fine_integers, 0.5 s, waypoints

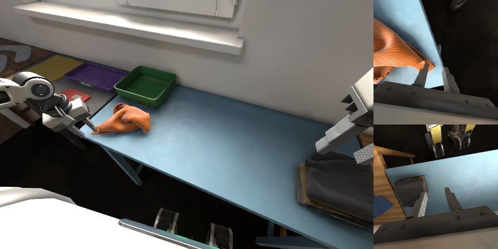R 277 -195 1032, 0 0 -100, 9 100 0, 44. L 322 450 804, 7 -7 -100, -74 67 -10, 34. Base. Head 14 52. Camera 113 19 1233, 60 15 -78, 25 -97 0
27714,-19507,103249,1385,31376,32,4449,32232,45006,80385,-12553,28351,-1386,3441,0,0,0,2476,8995

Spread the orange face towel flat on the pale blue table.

27721,-19506,103246,1384,31377,30,4449,32723,44590,79283,-12574,28339,-1390,3442,1,-5,3,2469,8995
